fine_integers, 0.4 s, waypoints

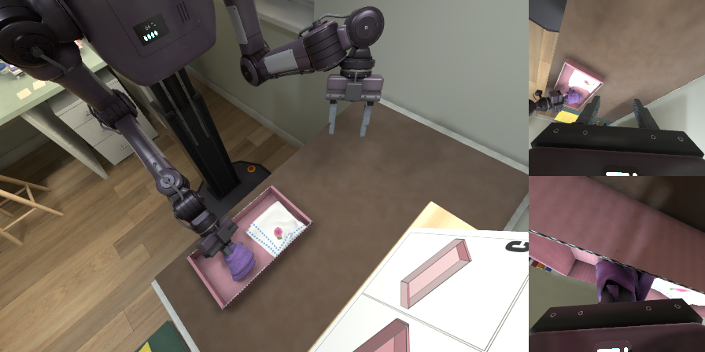R 466 -208 45, 78 0 -63, -27 90 -33, 4. L 493 178 273, 27 -38 -88, 84 54 2, 60. Base. Camera 696 -196 736, -46 28 -84, 68 72 -14
46647,-20806,4536,-4931,22036,-2369,397,49312,17828,27286,12942,23598,-2916,5964,0,0,0

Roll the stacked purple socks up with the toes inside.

46622,-19931,4415,-4958,22166,-2348,3,49310,17827,27289,12938,23594,-2925,5964,-1,1,-3
